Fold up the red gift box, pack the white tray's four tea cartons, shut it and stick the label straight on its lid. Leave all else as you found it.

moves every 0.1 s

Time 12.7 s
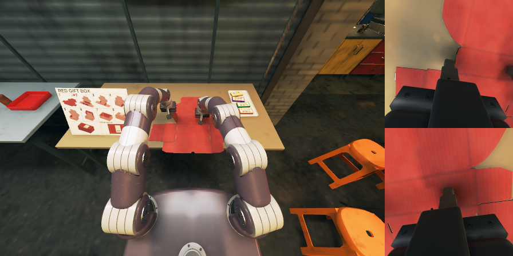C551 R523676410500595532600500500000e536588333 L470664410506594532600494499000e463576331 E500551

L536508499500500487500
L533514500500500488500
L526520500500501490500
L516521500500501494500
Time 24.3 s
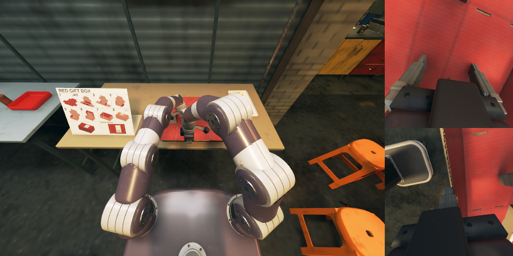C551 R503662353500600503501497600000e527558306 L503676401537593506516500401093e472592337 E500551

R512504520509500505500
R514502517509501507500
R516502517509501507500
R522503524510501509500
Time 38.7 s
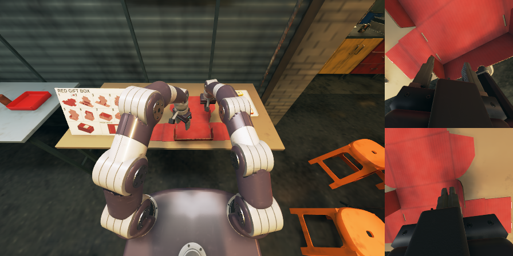C551 R532653419499593537600501502000e541578330 L491650374499600508579506439062e474557311 E500551

R518517530 L511508514501475497500
R514520518 L511511515502475497500
R507513507 L510512516503475497500
R501504501 L510514516504475497500
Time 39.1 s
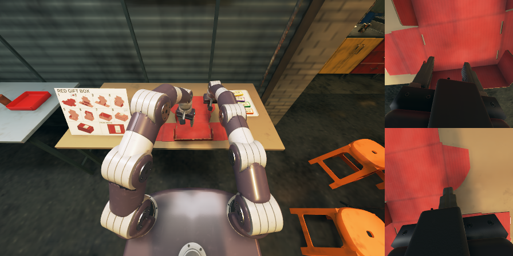C551 R537659426498592538600501502000e543591336 L496656381500599511596503474062e477563316 E500551

L510522515504476497500
L509531514503478497500
L506533509502486498500
L503531504502494499500
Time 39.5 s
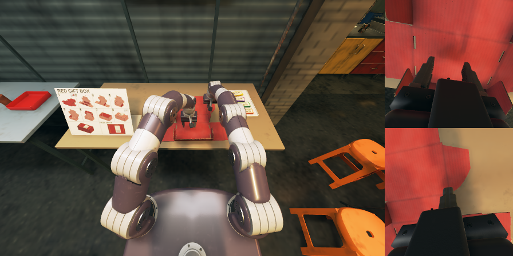C551 R536660426499592539600501502000e543591336 L499669386499599514600501501062e480572322 E500551

L500525500502498499500
L499519499
L499512499
L500508499
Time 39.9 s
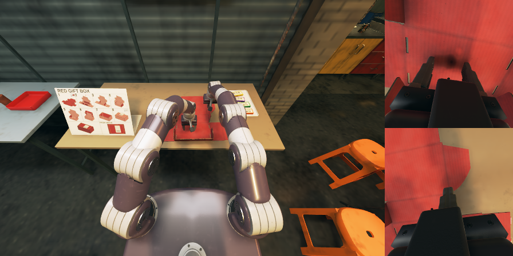C551 R537659426499592539600501502000e543591336 L499676387499599515600500502062e481577325 E500551

L500507499
L500506499
hold
L499506499
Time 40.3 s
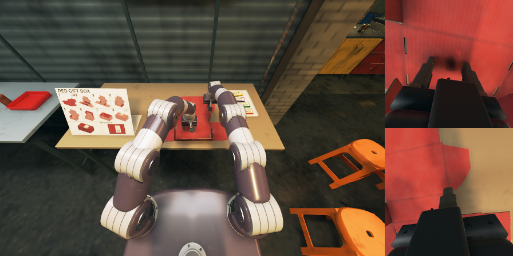C551 R537659427499592539600501502000e544592337 L500677387500599515600500502062e482578326 E500551

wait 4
R500500499
hold
R500499499
hold
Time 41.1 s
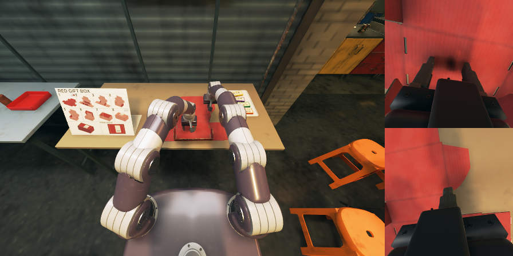C551 R537659426498592539600501502000e543592337 L499677387500599515600500502062e481579326 E500551

hold
hold
R501511501
R503520502500501500500
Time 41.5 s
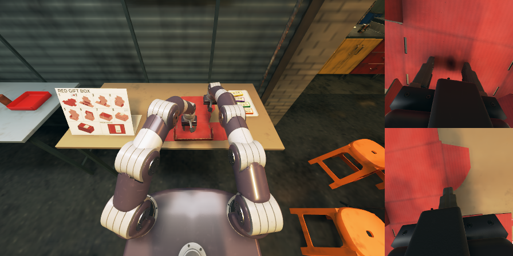C551 R537663427499592539600501502000e544593337 L499677387500599515600500502062e481579326 E500551

R503511494
R502495485
R501485480
R500483478
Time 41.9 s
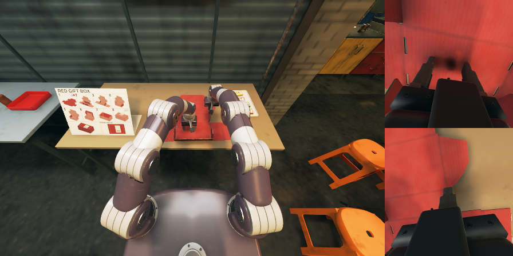C551 R538660422499591540600501502000e544586334 L499677387500599515600500501062e481579326 E500551

R499486472
R499489466 L499505499500500500500
R500494463
R500500462
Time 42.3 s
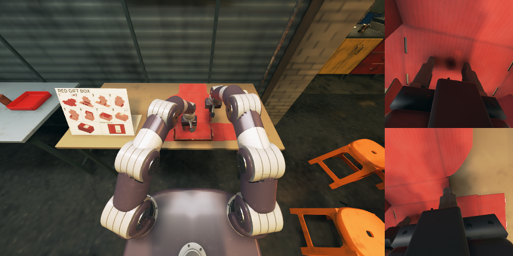C551 R538654409499591541600501502000e545571325 L499677387500599515600500501062e481579326 E500551

R500507463
R500512466
R500516472
R500518478
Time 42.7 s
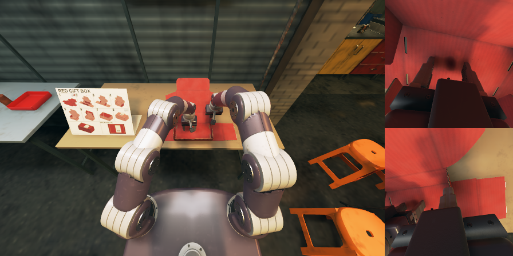C551 R537656397498591541600501502000e545564318 L499677388500599515600500501062e482579327 E500551

R500518483
R500517489 L500503499
R501513495 L500492499
R500509499 L499476499499500500497
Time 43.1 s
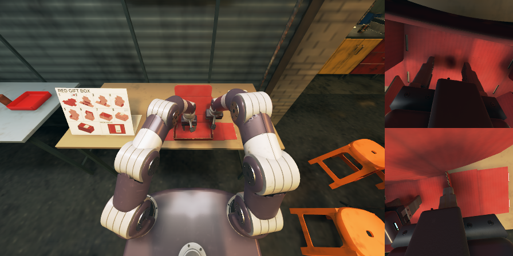C551 R537659392499592539600501502000e545563315 L499676387500599515600500501062e481578326 E500551

R500506500 L498458500501500500500
L495451496502500500491
L484453490505500500500
L470462484509500500490
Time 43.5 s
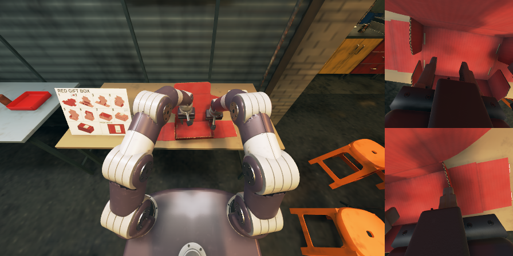C551 R537660392499592539600501502000e544563315 L496657385500598519600500501051e477565318 E500551

L460477479513500501500
L456488477516500501495
L464499479516500501500
L475504482515500501500
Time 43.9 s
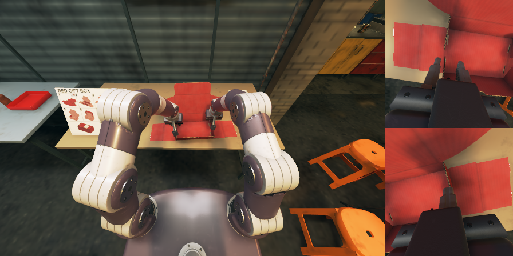C551 R537660392499592539600501502000e545563316 L480652377499591541600500501036e468552303 E500551

L488504488509500500500
hold
hold
hold
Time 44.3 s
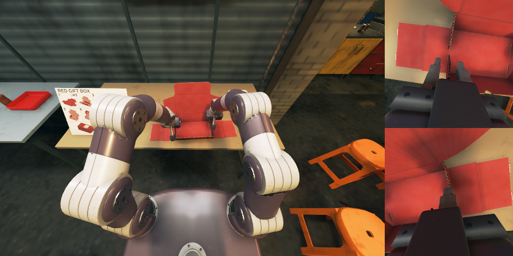C551 R537660392499592539600501502000e545563315 L477653374500588548600500501036e467552299 E500551

L500500499
hold
L501509504500498500497
L502527513500496500497
L503539516500496500500
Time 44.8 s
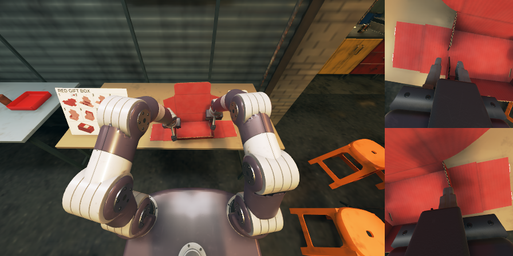C551 R537660392499592539600501502000e545563316 L477659377498588547600500504033e468557303 E500551

L502539513501498500497
L500530509501499500495
L499517507
L499508508
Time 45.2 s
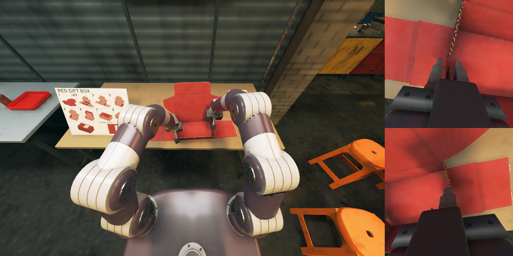C551 R537660392499592539600501502000e545563315 L477672382497588547600500507028e469569309 E500551

L499504510
L499504511
L499505511
L499506511501500500497
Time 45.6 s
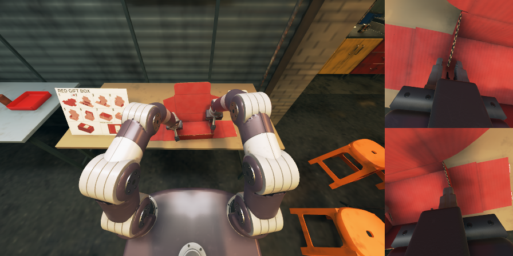C551 R537660392499592539600501502000e544563316 L477673386497588547600500507028e469571314 E500551

L499506512501500500497
L499505510501500500497
L499503505
L499501501501500501478
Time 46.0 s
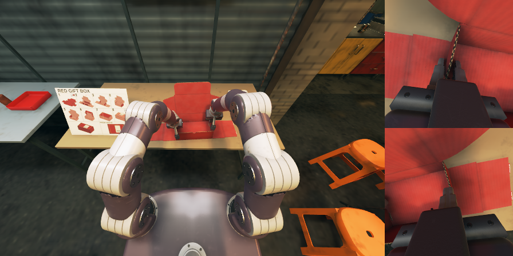C551 R537660392499592539600501502000e545563315 L477675390497588547600500507022e470572317 E500551

L499501500
L500501500501500500500
hold
R504496499
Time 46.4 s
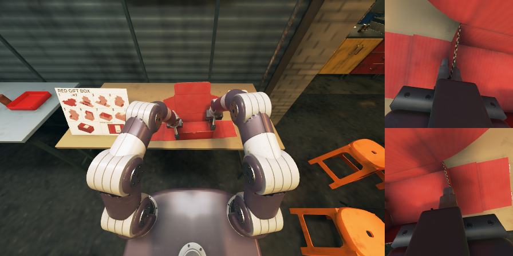C551 R537660392499592539600501502000e545563315 L477675390497588547600500507006e470572317 E500551

R511486500498500500500
R523481502496500499500
R537488502494499499500
R547497503492498500500
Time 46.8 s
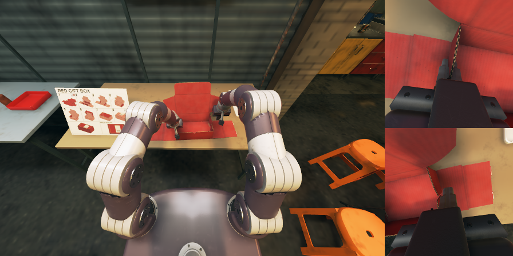C551 R550655392499595532600500503000e550561315 L477675390497588547600500507006e470572317 E500551

R549504503492498500500
R549508503492499499500
R550509503492499499500
R547514502492499499500
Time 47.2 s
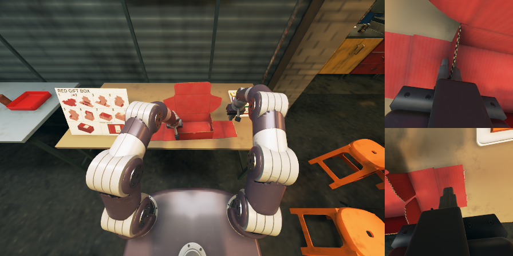C551 R572658394498598520600501505000e561567321 L477675390497588547600500506006e469572317 E500551

R542524502494499499500
R533529502497499499500
R523529501499500499500
R512521500
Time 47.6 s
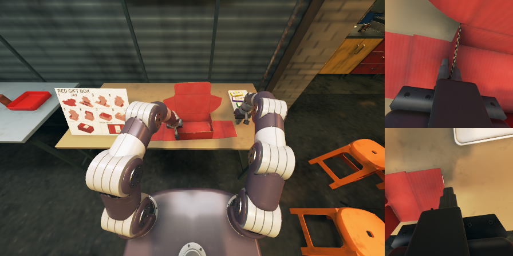C551 R584671394498599515600501506000e569578327 L476675390497588547600500506006e469572316 E500551

R504510500500500499500
hold
hold
L499501500
hold
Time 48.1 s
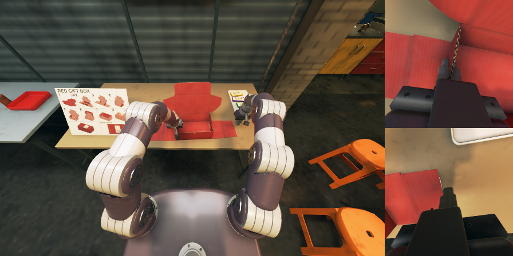C551 R585672394498599515600501506000e569580328 L477675390497588547600500507006e469573316 E500551

R499499499
R498499498 B501498501
R498499496500501500500 L498501499500501500500 B502496503
R498499494 L497501499 B502493505
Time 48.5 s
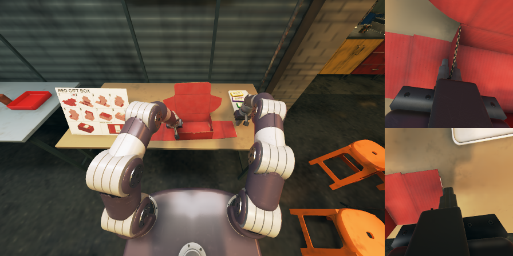C551 R585672393499599515600501505000e569579327 L476675390497588547600500506006e469572317 E500551

R498499492500502500500 L497501498500501500500 B503490507
R497499490500502500500 L497501497500502500500 B504488509
R497499490500502500500 L497501497500502501500 B504487510
R497500489500502500500 L496501497500502501500 B504487510
